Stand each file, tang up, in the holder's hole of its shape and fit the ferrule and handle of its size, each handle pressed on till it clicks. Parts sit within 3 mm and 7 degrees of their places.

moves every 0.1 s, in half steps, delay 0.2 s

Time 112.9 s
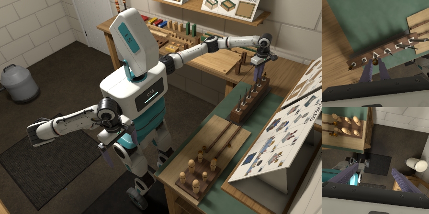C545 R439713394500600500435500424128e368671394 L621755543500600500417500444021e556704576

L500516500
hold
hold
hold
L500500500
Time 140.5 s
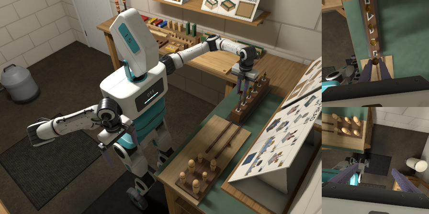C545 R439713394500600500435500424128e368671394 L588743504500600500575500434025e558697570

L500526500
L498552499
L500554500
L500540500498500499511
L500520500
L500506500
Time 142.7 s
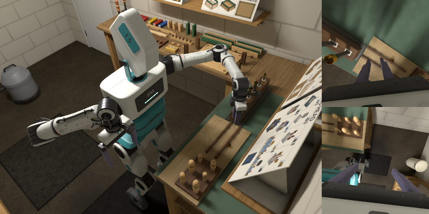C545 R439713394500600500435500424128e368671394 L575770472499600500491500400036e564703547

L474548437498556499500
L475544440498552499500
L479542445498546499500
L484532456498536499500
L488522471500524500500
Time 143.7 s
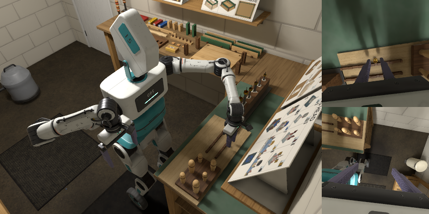C545 R439713394500600500435500424128e369671395 L567785452500600500435500424036e563710526

hold
L500518500
L502534501
L502538501
L500530500
L500518500
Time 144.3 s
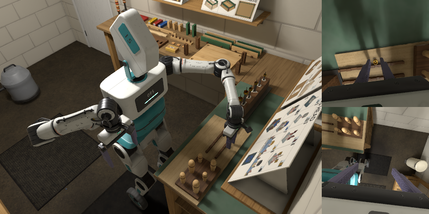C545 R439713394500600500435500424128e369671395 L567791452500600500435500424036e563712526

hold
hold
L500500500498500499464
hold
hold
hold
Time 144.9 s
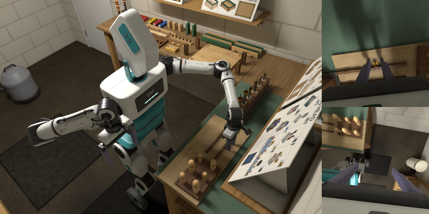C545 R439713394500600500435500424128e369671395 L567793452500600499435500424036e563713526

hold
hold
hold
hold
L502472504502504501500
L511442512502510501500
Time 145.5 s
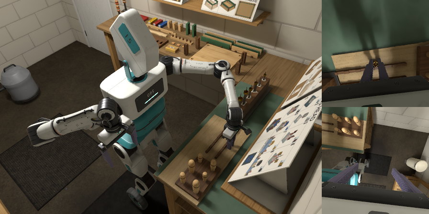C545 R439713394500600500435500424128e369671395 L567793452500600499435500424017e563713526

L532432535503526502500
L548436561504542505500
L561440574502548504500
L568442579502550501500
L568448581501548496500
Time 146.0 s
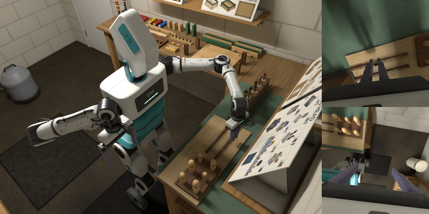C545 R439713394500600500435500424128e369671395 L575778461498600501419499442017e564707536

L572454584498546492500
L575460586495544489500e491484578
L577464587493544486500e486486582
L576466584491546482500
L578468581492550480500
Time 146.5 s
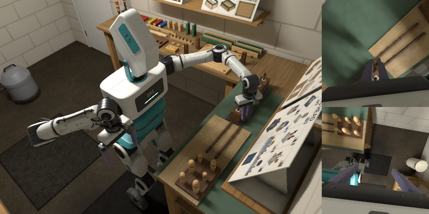C545 R439712394500600500435500424128e368671394 L595765484505600498402504482017e562702557

L584464575494550484500
L588462570497550486500
L584464575502550489500
L576470584506550494500
L564480595511548498500
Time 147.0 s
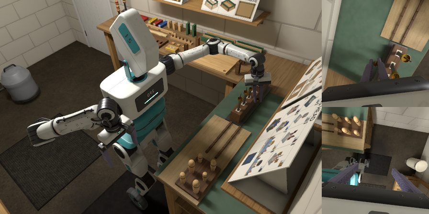C545 R439713394500600500435500424128e368671395 L618755506516598486406519528017e558703571

L553488605516546501500
L536494613518544505500
L522500615517542507500
L508506614515538510500
L498510604514534512500
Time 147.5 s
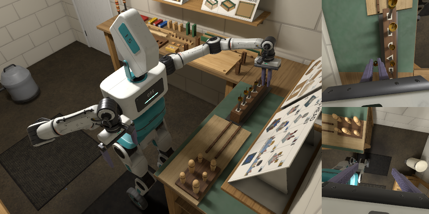C545 R439713394500600500435500424128e368671395 L632751534508599491427512567017e558701569

L496520574512524508500
L497528544508514506500
L499520519
L499506504502502501500
hold
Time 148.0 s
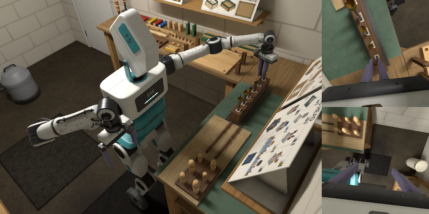C545 R439713394500600500435500424128e368671395 L632756555499600499443501582017e559702568

hold
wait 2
L498504499
L498510499
L498512499
L498510499
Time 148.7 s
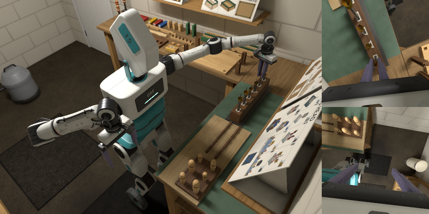C545 R439713394500600500435500424128e369671395 L631757555499600499444500583017e559702569

L500508500
L500508500
L500506500
hold
L500500500
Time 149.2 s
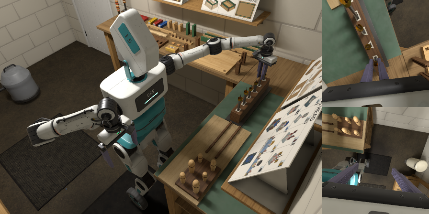C545 R439713394500600500435500424128e369671395 L631759555499600499444500583017e558703569

hold
L500502500
L500518500
L500534500
L500536500
L500526500500500500511
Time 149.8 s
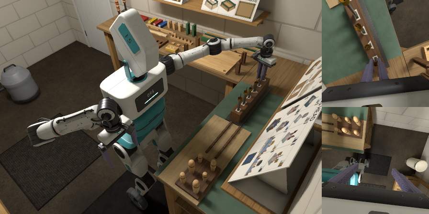C545 R439713394500600500435500424128e369671395 L631763555499600499444500583017e558704570

L500512500
hold
L500502500
hold
hold
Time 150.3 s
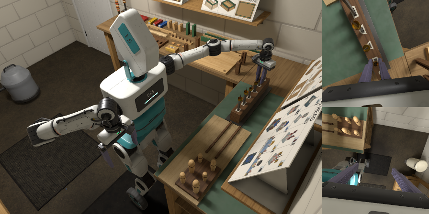C545 R439713394500600500435500424128e369671395 L631767555499600499444500583028e558706570

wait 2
L500470500e499484497
L499440497500500500513e501470491
L496424485500504500500
L487426470500510500500
L476436438501518498500
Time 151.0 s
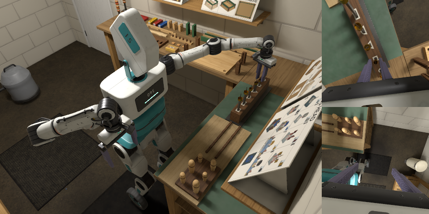C545 R439713394500600500435500424128e368671395 L631758555499600499444500583028e558701569

L463448411501526498500
L451456400501530496500
L444458400502528494500
L438460406503524492500
L432462407502522489500
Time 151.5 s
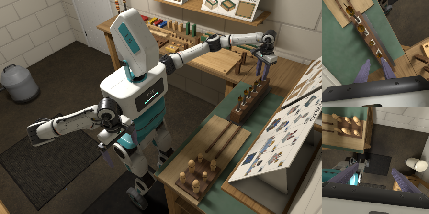C545 R439713394500600500435500424128e369671395 L622743534503600500463501593041e558697570

L429470407501516488500
L424478409502512487500
L421488409500506486500e503484485
L418496410497502486500
L417502411494498487500
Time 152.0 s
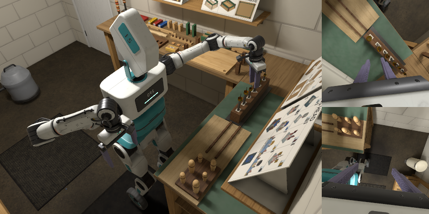C545 R439713394500600500435500424128e369671395 L603734508516599502479502598041e558694568

L416508413494498487500
L412512415496498488500
L410514419498498489500
L409518420499502487500e507476425
L411520421502506487500e498458417
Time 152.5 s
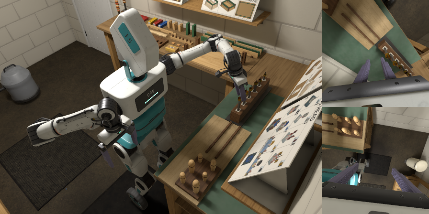C545 R439713394500600500435500424128e369671395 L579735485530595500478507597041e561691555

L412518422504510486500e490454402
L411518421507514486500e480448396
L412520420506518487500e470456389
L416520417505520489500e464474387
L416518417504522491500
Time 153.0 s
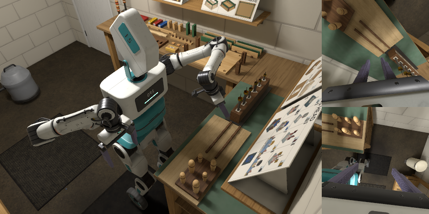C545 R439713394500600500435500424128e369671395 L553741461545589500489505599041e557679527

L411518417504524493500
L408516417503524495500
L408516422502522497500
L416522432500520500500
L428532445501516503500
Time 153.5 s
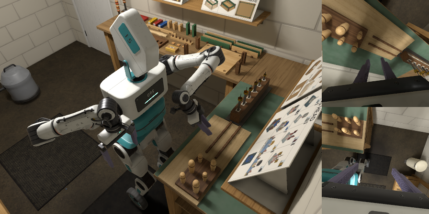C545 R439713394500600500435500424128e369671395 L531745440550586495508501600041e543678498

L453546466501510503500
L477560485499506502500
L493566493
L498566499
L500560500
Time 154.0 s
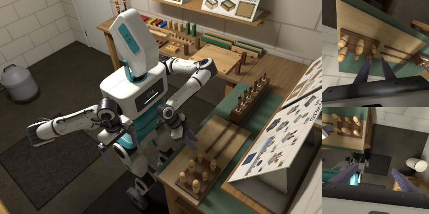C545 R439713394500600500435500424128e369671395 L517758430549587491518500598041e537684487

L500550500
L502528501
hold
L500500500
hold
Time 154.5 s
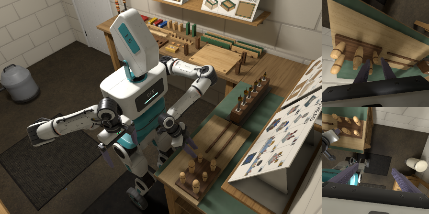C545 R439713394500600500435500424128e368671395 L517770429549587491519500598041e537690485

hold
L511516498
L522532496
L527542496
L527544496
L523542494
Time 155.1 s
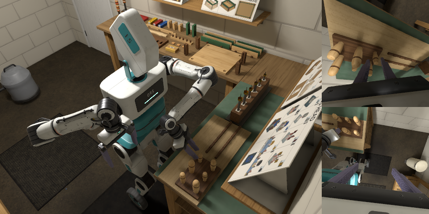C545 R439713394500600500435500424128e368671395 L520775429549587491519500598041e538693485

L519536496
L511520498
hold
hold
L499498502501500498460
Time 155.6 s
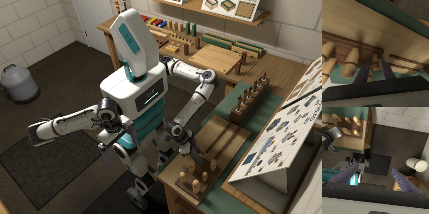C545 R439713394500600500435500424128e369671395 L525783428549587491519500598041e540697485

hold
L500500500500500500500
hold
hold
hold
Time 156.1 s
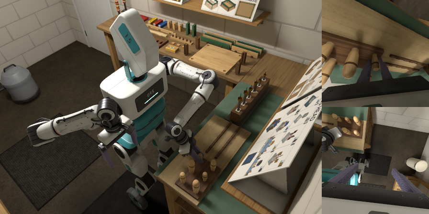C545 R439713394500600500435500424128e369671395 L525783428549587491519500598023e540697485

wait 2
L500470500
L506440502
L530432513500496500500
L558436524500492500500
L583440534500488500500
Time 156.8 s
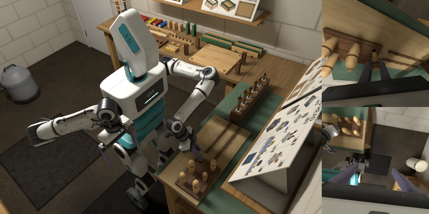C545 R439713394500600500435500424128e369671395 L528773429549587491518500598023e542691489

L599446542500486500500
L604450545503486499500
L604450545501486498500e532474574
L605450548501486498500e526476573
L603454551500486500500e525484572
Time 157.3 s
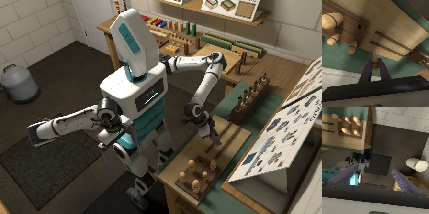C545 R439713394500600500435500424128e368671395 L554758440550587497506500600023e552684509

L601456558500486500500
L600458562501486498500
L597462567501486498500
L594464572501486498500
L592468578501486498500
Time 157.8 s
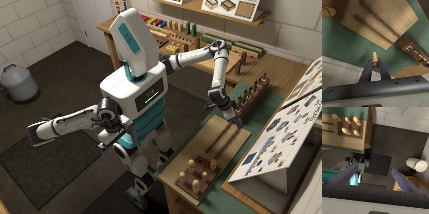C545 R439713394500600500435500424128e368671394 L581746457549587503493500600023e558681529

L590472581501486498500
L585476585500486500500
L582478590500486500500e498504564
L581480595501486498500e495504562
L578482595501486498500e495508554
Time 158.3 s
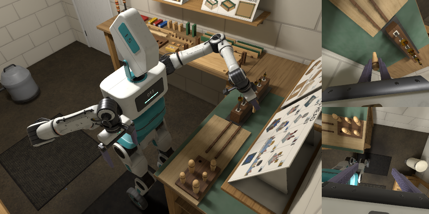C545 R439713394500600500435500424128e368671394 L608738483548587510479500598023e559683548

L574486598501484498500
L571490600501484498500
L566494604501486498500
L560498609500486500500
L555504613500486500500
